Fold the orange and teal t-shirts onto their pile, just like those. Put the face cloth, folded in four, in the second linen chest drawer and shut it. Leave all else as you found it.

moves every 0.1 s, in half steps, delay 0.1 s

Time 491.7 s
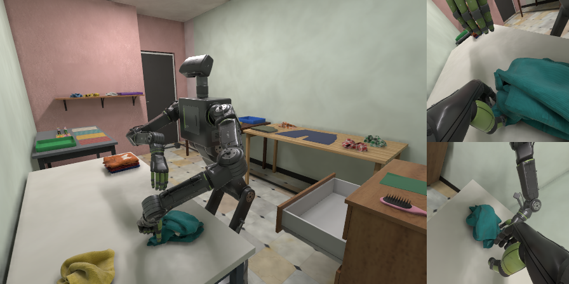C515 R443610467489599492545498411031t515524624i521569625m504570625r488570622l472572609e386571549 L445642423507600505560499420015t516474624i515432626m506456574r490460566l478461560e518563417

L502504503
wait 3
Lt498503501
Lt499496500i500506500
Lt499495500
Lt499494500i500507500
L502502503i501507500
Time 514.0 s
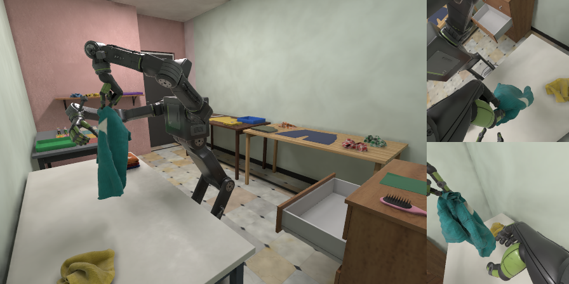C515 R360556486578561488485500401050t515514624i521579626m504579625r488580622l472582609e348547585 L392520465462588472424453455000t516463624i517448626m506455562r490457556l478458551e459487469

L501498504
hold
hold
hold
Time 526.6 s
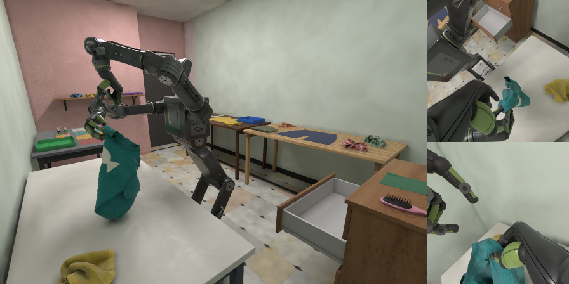C515 R389547465575556465457501410000t515537625i522551626m502550626r487547621l472549610e350538579 L392517464462588472424453455026t515482624i515425625m506456573r490459564l478461559e460485471

Li500501501
Lr500501501
hold
hold
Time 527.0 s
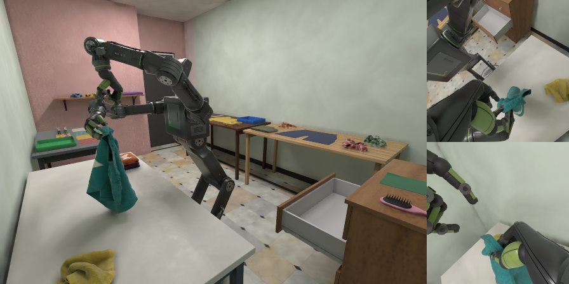C515 R389547465575556465457501410000t515537625i522551626m502550626r487547621l472549610e350538579 L392517464462588472424453455025t515481624i515425626m506456574r490460566l478461560e459485471

L501498504
hold
hold
L501498504
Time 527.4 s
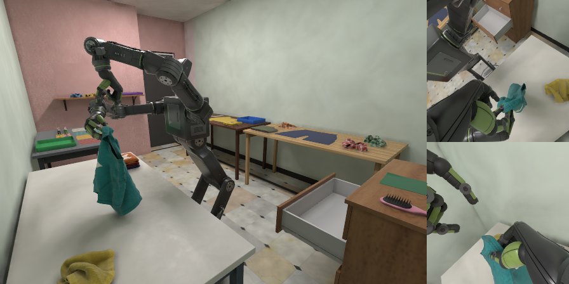C515 R389547465575556465457501410000t515537625i522551626m502550626r487547621l472549610e350538579 L392517464462588472424453455025t515481624i515425626m506456574r490460566l478461560e459485471

hold
hold
hold
hold
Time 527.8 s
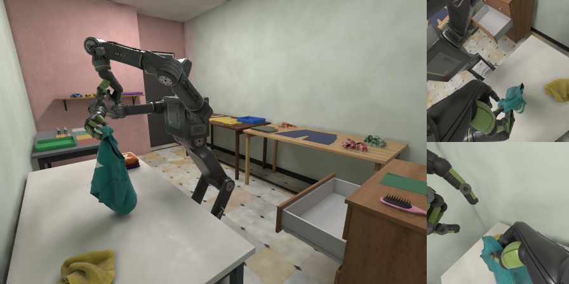C515 R389547465575556465457501410000t515537625i522551626m502550626r487547621l472549610e350538579 L392517464462588472424453455025t515481624i515425626m506456574r490460566l478461560e459485471

hold
hold
hold
hold
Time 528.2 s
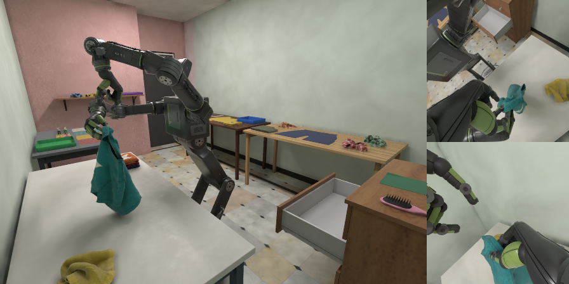C515 R389547465575556465457501410000t515537625i522551626m502550626r487547621l472549610e350538579 L392517464462588472424453455025t515481624i515425626m506456574r490460566l478461560e459485471

hold
hold
hold
hold
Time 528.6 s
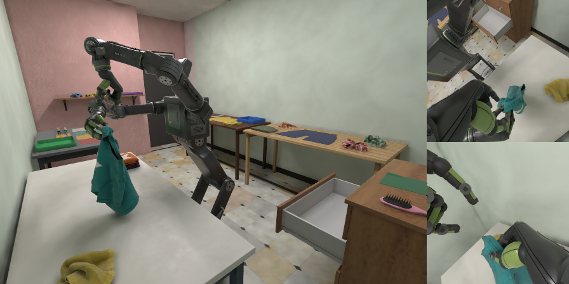C515 R389547465575556465457501410000t515537625i522551626m502550626r487547621l472549610e350538579 L392517464462588472424453455025t515481624i515425626m506456574r490460566l478461560e459485471

hold
hold
hold
hold
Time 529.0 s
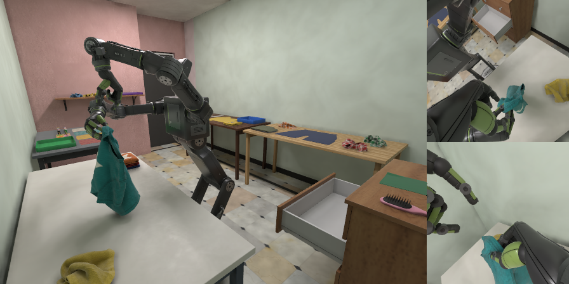C515 R389547465575556465457501410000t515537625i522551626m502550626r487547621l472549610e350538579 L392517464462588472424453455025t515481624i515425626m506456574r490460566l478461560e459485471

hold
hold
hold
hold
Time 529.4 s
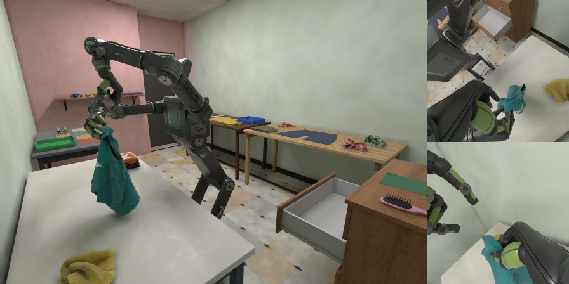C515 R389547465575556465457501410000t515537625i522551626m502550626r487547621l472549610e350538579 L392517464462588472424453455025t515481624i515425626m506456574r490460566l478461560e459485471

hold
hold
hold
hold
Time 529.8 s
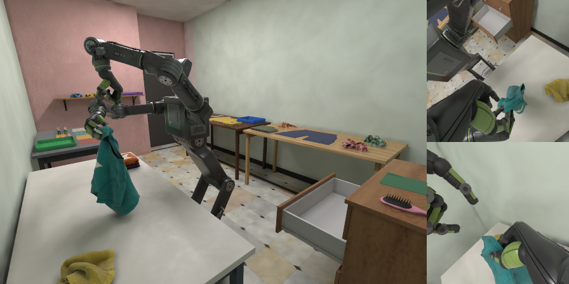C515 R389547465575556465457501410000t515537625i522551626m502550626r487547621l472549610e350538579 L392517464462588472424453455025t515481624i515425626m506456574r490460566l478461560e459485471

hold
hold
hold
hold
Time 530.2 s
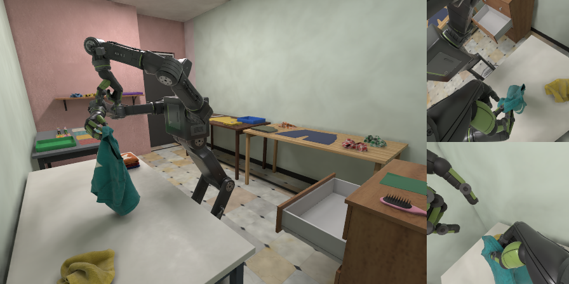C515 R389547465575556465457501410000t515537625i522551626m502550626r487547621l472549610e350538579 L392517464462588472424453455025t515481624i515425626m506456574r490460566l478461560e459485471

hold
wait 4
R499494506498498504500 L503498498501496502500
R496492508496494508500 L507498492505490504500
R494490509494492509500 L510498490507486502500
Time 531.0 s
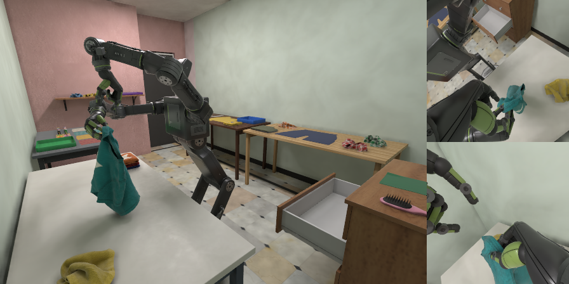C515 R389547465575556465458500409000t515537625i522551626m502550626r487547621l472549610e350538579 L392517464462588472425453454025t515481624i515425626m506456574r490460566l478461560e460485471

R494492509494492509500 L510498490507484502500
R495490511494492509500 L509498489507484502500
R495490511495490511500 L509498489507484502500
R495490511495490511500 L511498487508484504500
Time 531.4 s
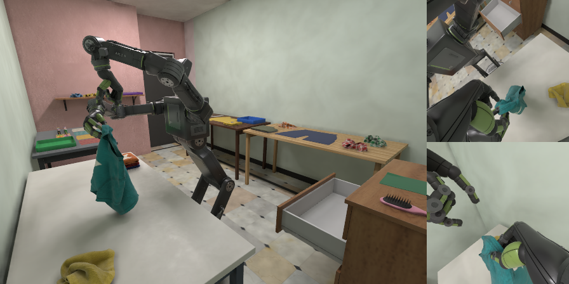C515 R387546467573560467463493407000t515537625i522551626m502550626r487547621l472549610e349538579 L394517461464589473431455443025t515481624i515425626m506456574r490460566l478461560e461487469

R495490511495490511500 L511498487506482505500
R494488512494490512500 L512496486508480504500
R494486512492490513500 L512496486508480504500
R494488512492490513500 L511498487508480504500e506504495
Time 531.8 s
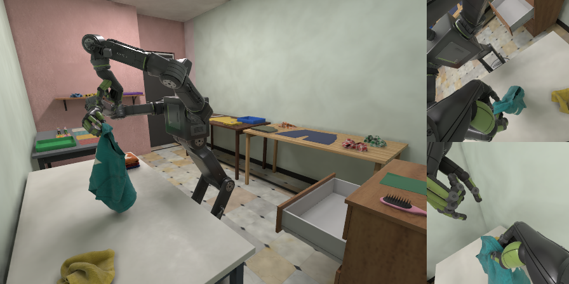C515 R386544469570565470471487405000t515537625i522551626m502550626r487547621l472549610e349538580 L396517457465590473441456432025t515481624i515425626m506456574r490460566l478461560e464488467

R494490512494488512500 L509500486510480503500e506504495
R492488513495488514500 L511498485510480503500
R495488514493488515500 L512498486508478504500
R495486514492488516500 L512498486509478506500
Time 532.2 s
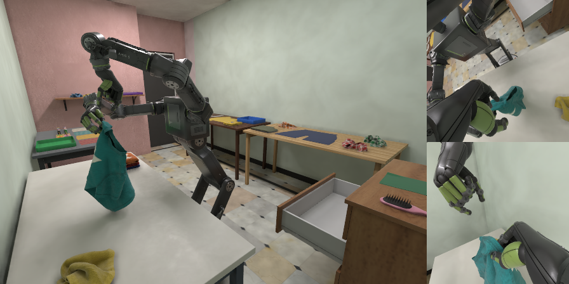C515 R384542471565571473481480404000t515537625i522551626m502550626r487547621l472549610e349538580 L398517453467591474453460421025t515481624i515425626m506456574r490460566l478461560e466489465

R493486515493488515500 L512498486511478505500
R493486515493486515500 L511498487511476505500
R493488515492486516500 L509498486511476505500
R493486515491486514500 L509498486510476503500
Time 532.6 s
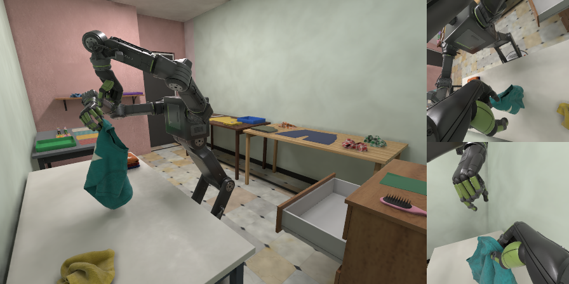C515 R382540473559576475493474404000t515537625i522551626m502550626r487547621l472549610e349537580 L401518450468591475470465411025t515481624i515425626m506456574r490460566l478461560e470491462

R493486515492486516500 L511498487510476503500
R493486515493484518500 L509498489511476505500e514504495
R495486514494482519500 L509500489512474506500
R496486515497480522500 L509500489511474505500
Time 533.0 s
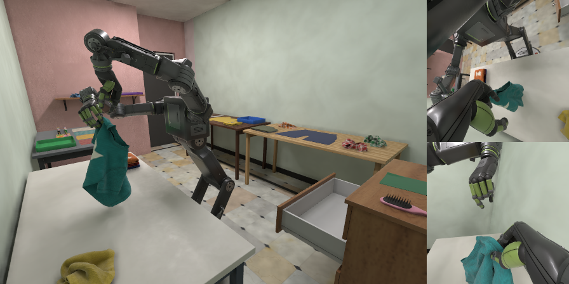C515 R380538475553582476507468406000t515537625i522551626m502550626r488547621l472549610e349537580 L403518446470593477487472405025t515481624i515425626m506456574r490460566l478461560e473493461

R498484514496476525500 L509502489512474503500
R495484514496474525500 L507502490512474503500
R495486514499474526500 L507506490512474503500
R496486515499474526500 L507508490512474503500
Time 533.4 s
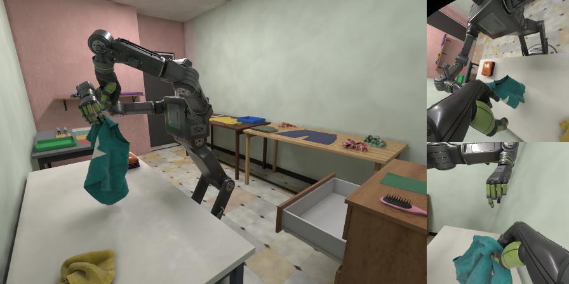C515 R379536478541589481529468410000t515537625i522551626m502550626r488547621l472549610e351533576 L404519443472594480507481402025t515481624i515425626m506456574r490460566l478461560e478495459

R499486516497474527500 L510508490512474503500
R499486516496476525500 L509508491511474505500e522510493
R496486515498476524500e512468486 L509510491511474505500e524508495
R496488515498476524500 L507510492512474503500e520514493
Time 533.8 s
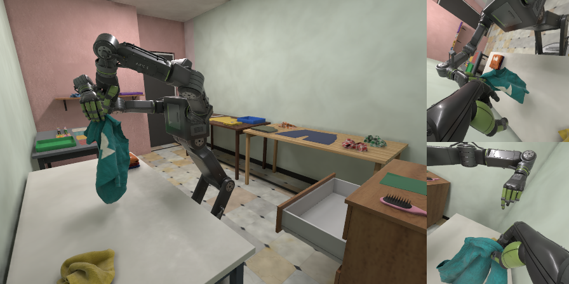C515 R377534480528595486549473417000t515537625i522551626m502550626r488547621l472549610e353527573 L406521440473595483524490404025t515481624i515425626m506456574r490460566l478461560e483498457

R499486516498476524500 L506512491512474503500e519522489
R499488516498478524500 L506514491510476503500e519528486
R499488513498478524500 L507514492510478503500
R498490514499478523500 L506514495511478505500
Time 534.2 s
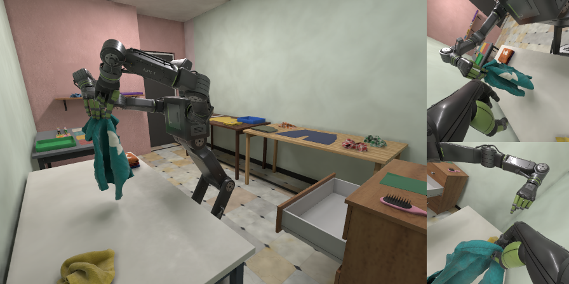C515 R376531483511599488568483429000t515537625i522551626m502550626r488547621l472549610e356521571 L407524437474596486545500411025t515481624i515425626m506456574r490460566l478461560e488502454

R499490516498478521500t505541478 L505514494510476503500
R502488516498480521500 L505514494510478503500
R501488514498480521500 L505514496510480503500
R499490513499480518500 L505514496510480503500
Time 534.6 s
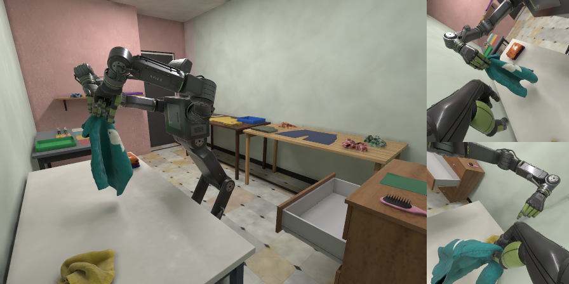C515 R375530485498599487580493440000t515537625i522551626m502550626r488547621l472549610e358517569 L408527435474596489558506419025t515481624i515425626m506456574r490460566l478461560e494506453

R499490513499482518500 L504514495510480503500
R501492514499482518500 L503512498510482503500
R501492514499482518500 L503512498507482502500
R499492513497484517500 L503512498507482502500
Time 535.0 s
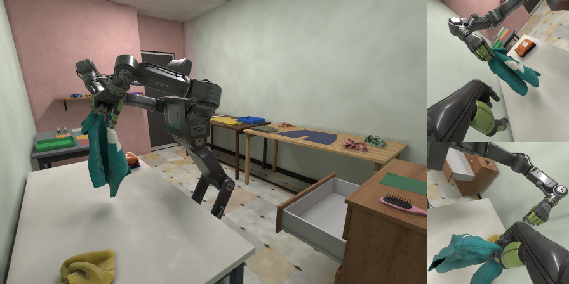C515 R374528487485598484588506453000t515537625i522551626m502550626r488547621l472549610e359514569 L409531433473596493570514430025t515481624i515425626m506456574r490460566l478461560e499509452

R499492513499486516500 L503510498507484502500
R499492513498486514500 L503510500507486502500e514504502
R501494512499486513500 L503510500507488502500
L501504502503492500500
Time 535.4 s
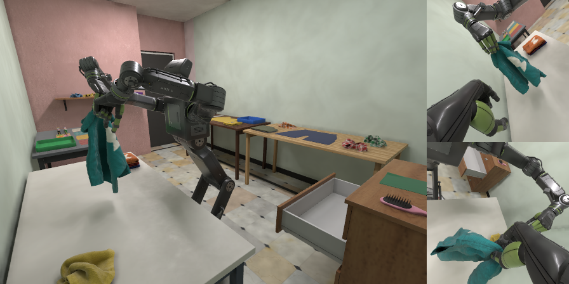C515 R374527489475595481592516464000t515537625i522551626m502550626r488547621l472549610e360512569 L410534432473596495578519440025t515481624i515425626m506456574r490460566l478461560e503511453

R501496504500498503500 L501500502500496500500
hold
L501496504
hold
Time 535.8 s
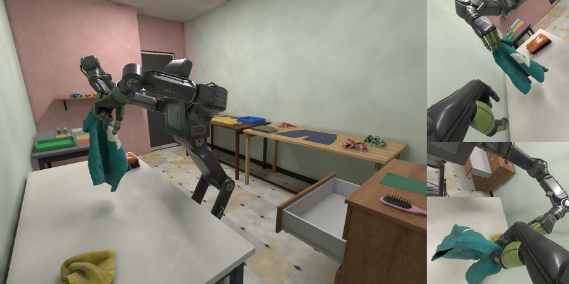C515 R373526489473594480592520467000t515538625i522551626m502550626r488547621l472549610e360511569 L410535432472596495580520444025t515481624i515425626m506456574r490460566l478461560e504512453

hold
hold
L501496504
hold
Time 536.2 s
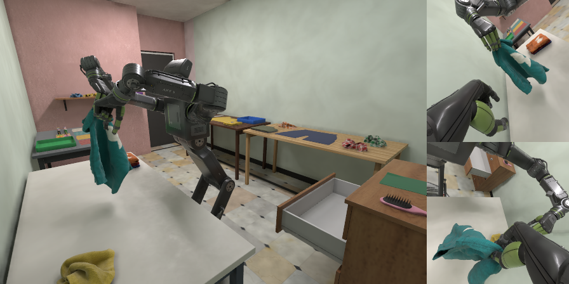C515 R373526489473594480592520467000t515538625i522551626m502550626r488547621l472549610e360511569 L410535432472596495580520443025t515481624i515425626m506456574r490460566l478461560e504512453

hold
hold
hold
hold
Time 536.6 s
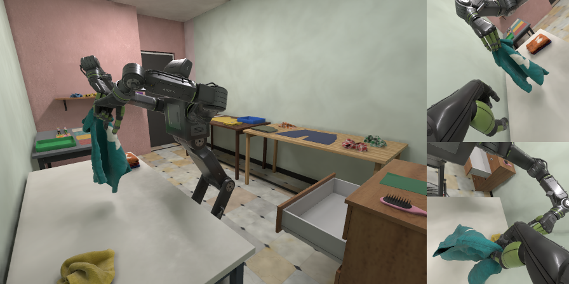C515 R373526489473594480592520467000t515538625i522551626m502550626r488547621l472549610e360511569 L410535432472596495580520443025t515481624i515425626m506456574r490460566l478461560e504512453

hold
hold
hold
hold
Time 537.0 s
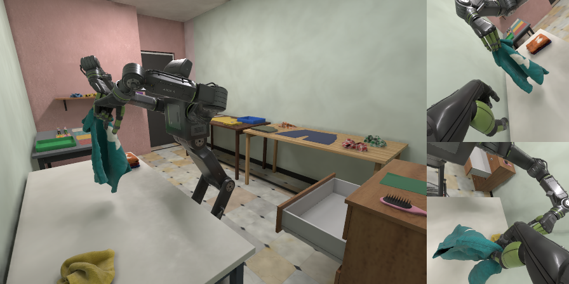C515 R373526489473594480592520467000t515538625i522551626m502550626r488547621l472549610e360511569 L410535432472596495580520443025t515481624i515425626m506456574r490460566l478461560e504512453

hold
hold
hold
hold
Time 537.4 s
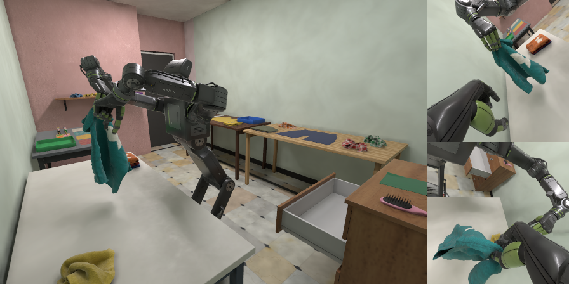C515 R373526489473594480592520467000t515538625i522551626m502550626r488547621l472549610e360511569 L410535432472596495580520443025t515481624i515425626m506456574r490460566l478461560e504512453

hold
hold
hold
hold
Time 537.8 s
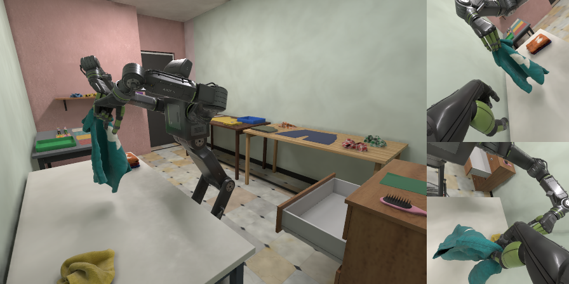C515 R373526489473594480592520467000t515538625i522551626m502550626r488547621l472549610e360511569 L410535432472596495580520443025t515481624i515425626m506456574r490460566l478461560e504512453

hold
hold
hold
hold
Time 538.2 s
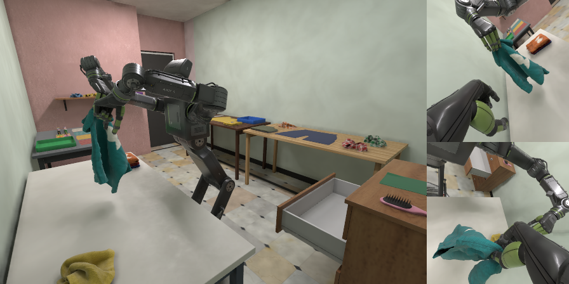C515 R373526489473594480592520467000t515538625i522551626m502550626r488547621l472549610e360511569 L410535432472596495580520443025t515481624i515425626m506456574r490460566l478461560e504512453

hold
hold
hold
hold
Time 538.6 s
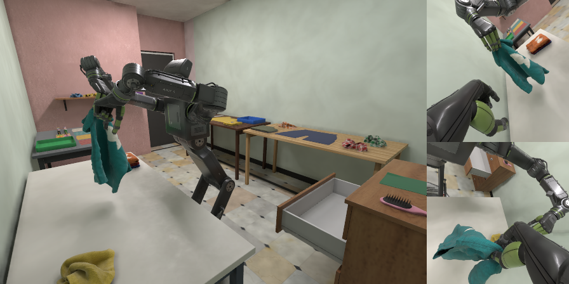C515 R373526489473594480592520467000t515538625i522551626m502550626r488547621l472549610e360511569 L410535432472596495580520443025t515481624i515425626m506456574r490460566l478461560e504512453

hold
hold
hold
hold
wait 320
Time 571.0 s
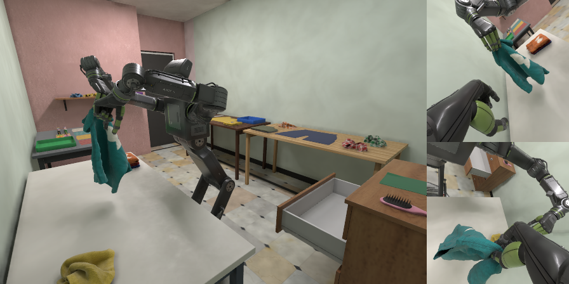C515 R373526489473594480592520467000t515538625i522552626m502550625r488547621l472549610e360511569 L410535432472596495580520443025t515481624i515425626m506456574r490460566l478461560e504512453

hold
hold
hold
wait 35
R499498506499508498500 L500496507503496500500t500502500i500498500
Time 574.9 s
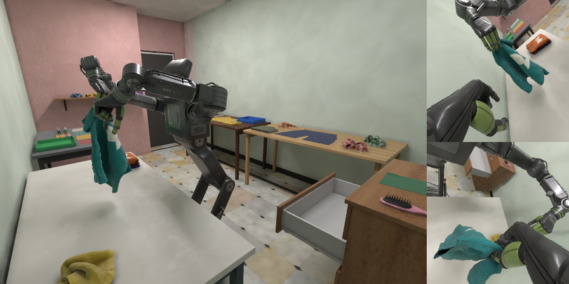C515 R373526489473594480592520467000t515538625i522552626m502550625r488547621l472549610e360511569 L410535432472596495580520443025t515481624i515425626m506456574r490460566l478461560e504512453

R496498508496516498500 L500496510503492500500t500510500i500490500
R494498509495520496500 L498496511503490500500
R493498510496522495500 L497496512504488499500
R491498509496522495500e489500518 L497496512506488501500
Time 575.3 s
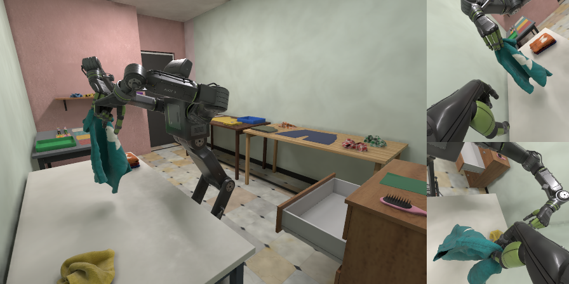C515 R373526490472594481589517457000t515538625i522552626m502550625r488547621l472549610e358512571 L410535433472596496583521448036t515488624i515418626m506456574r490460566l478461560e505512453

R491498509495524496500e487500522 L498496511506488501500
R491498509494526495500e485504523 L498496511507486500500
R490498510494528495500 L497496512507486500500
R491498511495528494500 L496496515506486501500
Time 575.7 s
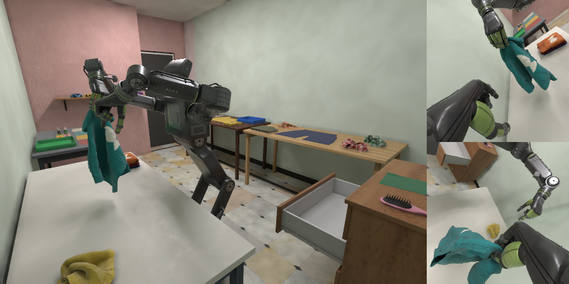C515 R370527491473595483579512439000t515538625i522552626m502550625r488547621l472549610e355513576 L409534435473596498588524458039t515490624i515416626m506456574r490460566l478461560e507512453

R491498511495530494500 L496496515506484501500
R488498511494532495500 L498496514507482500500
R488498511494532495500 L498496514507484500500
R488498511492534493500 L495496514507484500500
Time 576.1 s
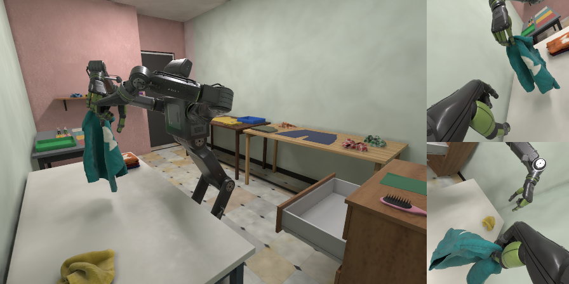C515 R368527493473595485563506423000t515538625i522552626m502550625r488547621l472549610e352513581 L408534438473596500592526471039t515490624i515416626m506456574r490460566l478461560e510513454

R488498511492534493500 L495494514507482500500
R488500511494534495500 L496494515508482501500
R488498511495534494500e495492521 L496496515508482501500
R488498511494534492500e495490521 L498496514507482500500
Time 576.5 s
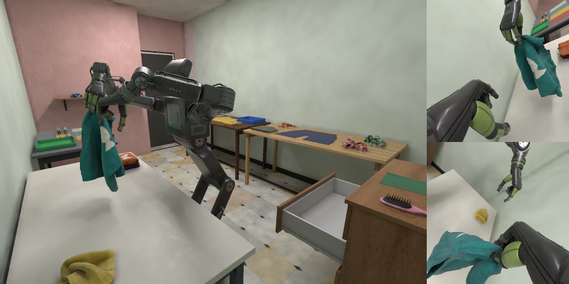C515 R365527495474596488542500409000t515539625i522552626m502550625r488547621l472549610e349514587 L407534440473596502595527484039t515490624i515416626m506456574r490460566l478461560e512513454

R488496511492534493500 L496496515507482500500
R488498511494534495500 L496496515507482500500
R487498512494534495500 L496496515508482501500
R488498511494534495500 L496496515508482501500
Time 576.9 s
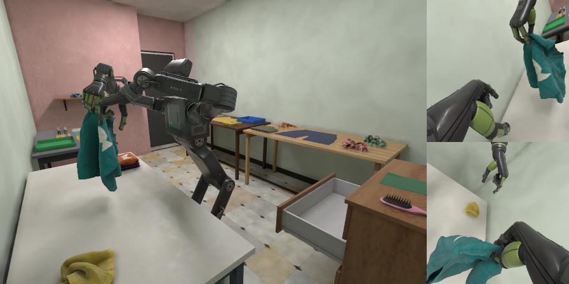C515 R363527496476597490517494402000t514539625i522552626m502549625r488547621l472549610e348512591 L406533442473596504596527499039t515490624i515416626m506456574r490460566l478461560e513513455

R488498511494532495500 L496496515507484500500
R488498511495530494500 L498496514507484500500
R488498511495530494500 L498494514506484501500e499504498
R490498510494530495500 L497494512506484501500e498508497
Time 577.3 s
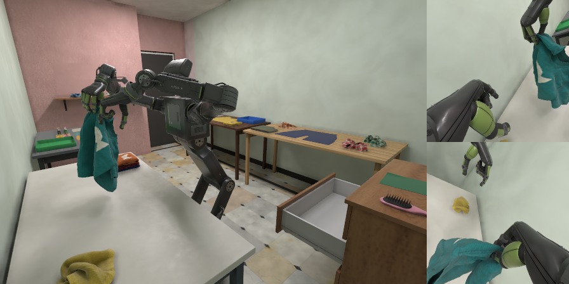C515 R360527498478597491496490401000t514539625i522552626m502549625r488547621l472549610e348511593 L405533445472596506596527511039t515490624i515416626m506456574r490460566l478461560e514512456

R491498509494528495500 L497498512507486500500
R490498510496528495500 L497498512507486500500
R491498511496526495500 L498494514506486501500
R493498510495524496500 L498496511504488499500
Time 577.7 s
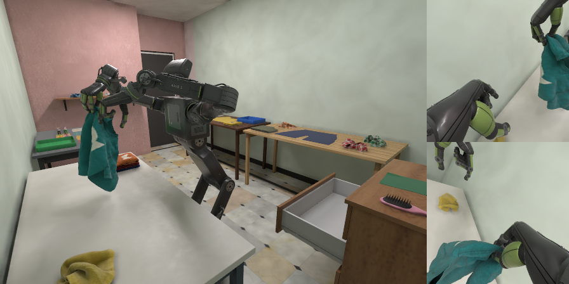C515 R358527499480598493472487405000t514539624i522552626m502549625r488547621l472549610e348509594 L404533447471595508593526525039t515490624i515416626m506456574r490460566l478461560e514513456

R493498510495522496500e504488502 L498496511504488499500
R493498508496520495500 L498496511504490499500
R493498508498518497500 L498496511503492500500
R496498505499512498500 L498498507501494502500
